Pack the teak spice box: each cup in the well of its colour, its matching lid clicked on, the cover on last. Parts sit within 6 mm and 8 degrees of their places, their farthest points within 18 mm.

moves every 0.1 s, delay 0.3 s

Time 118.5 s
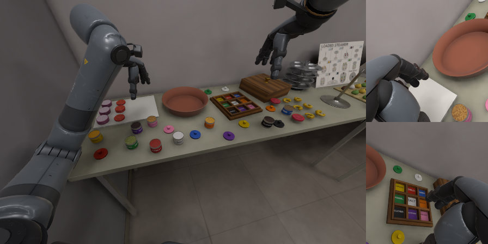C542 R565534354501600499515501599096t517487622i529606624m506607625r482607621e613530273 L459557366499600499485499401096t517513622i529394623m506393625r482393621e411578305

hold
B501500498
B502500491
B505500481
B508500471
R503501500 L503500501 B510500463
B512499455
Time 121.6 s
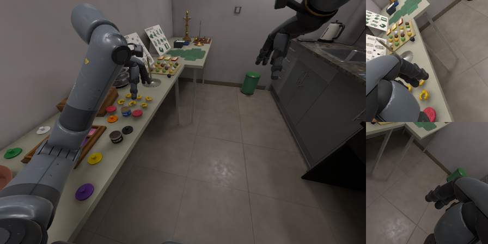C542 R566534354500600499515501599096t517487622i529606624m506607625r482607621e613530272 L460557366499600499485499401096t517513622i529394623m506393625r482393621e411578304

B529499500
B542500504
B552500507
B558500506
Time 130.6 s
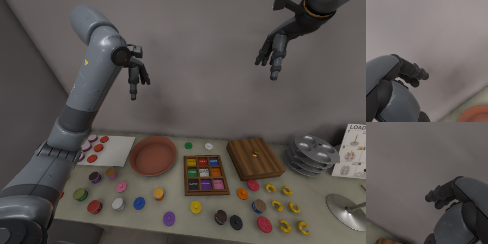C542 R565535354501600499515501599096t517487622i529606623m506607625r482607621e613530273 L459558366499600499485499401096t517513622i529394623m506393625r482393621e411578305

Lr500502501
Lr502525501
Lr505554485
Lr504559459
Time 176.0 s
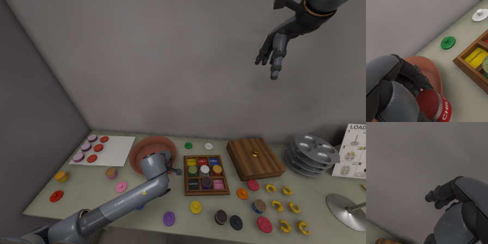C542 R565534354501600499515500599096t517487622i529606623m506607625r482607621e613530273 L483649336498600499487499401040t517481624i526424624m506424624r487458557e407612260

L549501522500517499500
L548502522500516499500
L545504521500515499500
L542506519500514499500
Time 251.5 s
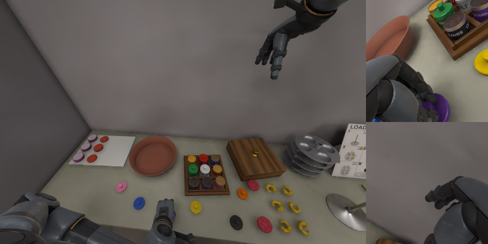C542 R565534354501600499515501599096t517487622i529606623m506607625r482607621e613530273 L486664289499600500507500400007t517466623i524443624m506443624r487460560e400600275

L537485530500502500500
L540490531500503500500e536506523
L541493532500503500500e537503523
L541496533500503500500e537502520
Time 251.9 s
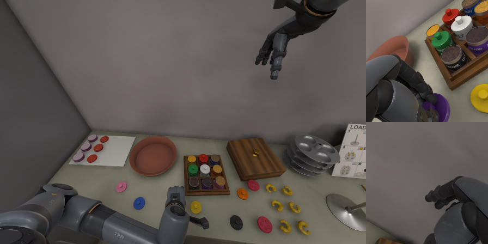C542 R565534354501600499515501599096t517487622i529606623m506607625r482607621e613530273 L498655298499600500505500400007t517466623i524443624m506443624r487458557e408602282

L540499532e536500517
L538500529500502499500
L534502526500502499500
L526505520501502499500
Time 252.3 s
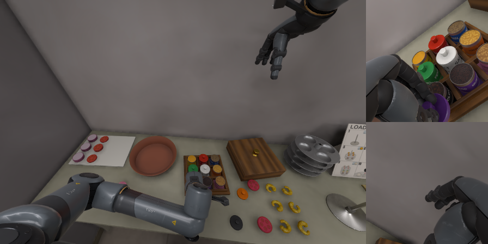C542 R565534354501600499515501599096t517487622i529606623m506607625r482607621e613530273 L516652313498600499501499400007t517466623i524443624m506443624r487458556e424604291

L516507514
L507505507
hold
hold
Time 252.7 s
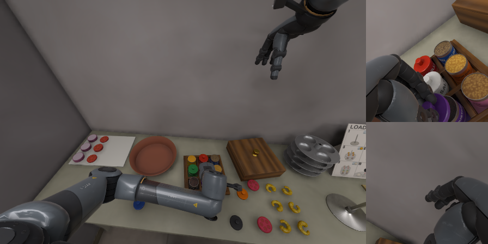C542 R565534354501600499515501599096t517487622i529606623m506607625r482607621e613530273 L529654323499600499498499400007t517466623i524443624m506443624r487458556e437603296

hold
L499508499
L499514500499500500500
L499514500
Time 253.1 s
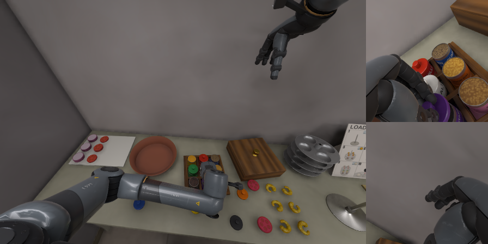C542 R565534354501600499515501599096t517487622i529606623m506607625r482607621e613530273 L530655324499600500498500400007t517466623i524443624m506443624r487458556e439603296

L500512499e500500500
L500512499
L500513500
L499516500500500500500
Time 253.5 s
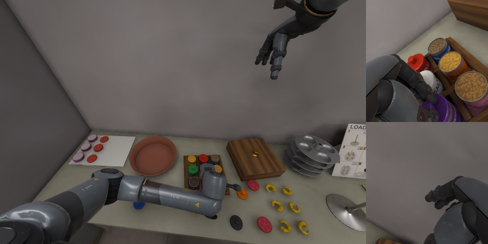C542 R565534354501600499515501599096t517487622i529606623m506607625r482607621e613530273 L530660324499600499498499400007t517466623i524443624m506443624r487458556e439604295

L498518499
L498512500
L499505500
L499500500
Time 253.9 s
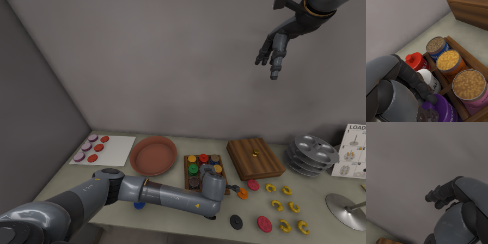C542 R565534354501600500515500599096t517487622i529606623m506607625r482607621e614530274 L531661325501600500498500400007t517466623i524443624m506443624r487458556e440605297

L499496499
L499496499
L499496499
hold
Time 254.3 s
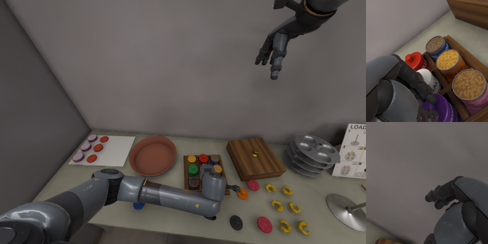C542 R565534354500600499515501599096t517487622i529606623m506607625r482607621e613530272 L530661324500600499498499400007t517466623i524443624m506443624r487458556e439604295

hold
hold
hold
L500500500
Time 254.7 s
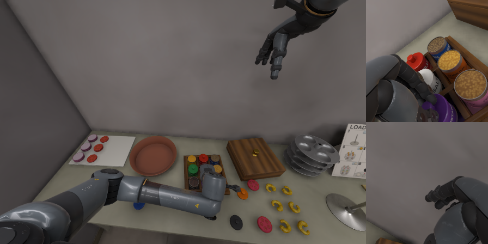C542 R565534354501600499515500599096t517487622i529606623m506607625r482607621e613530273 L530660324500600499498499400007t517466623i524443624m506443624r487458556e439605295

hold
Lt502485495i499508497m500508496
L501502500t500497500i500501500m500501500
L502504500t500501500i500499500m500499500
